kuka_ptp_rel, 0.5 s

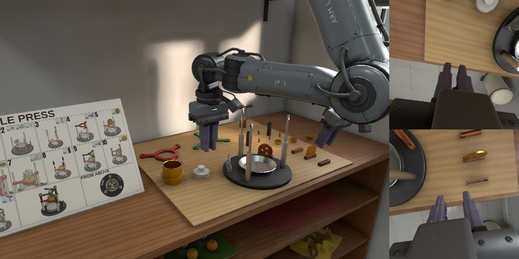R joints -26 26 -69 119 72 -52 -2, 146 -101 121, 37 0 -93, 0 -100 0, 30. L joints -37 -4 8 132 19 -95 -28, 210 310 179, 0 1 -100, 0 -100 -1, 13. Torso joints 655. Base. Camera -401 715 505, 80 -48 -36, -51 -86 -1

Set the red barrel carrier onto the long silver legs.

L: PTP_REL {A1 14.37, A2 1.93, A3 1.31, A4 -15.06, A5 -10.54, A6 1.35, A7 -19.19}
L: GRIP(34.0)
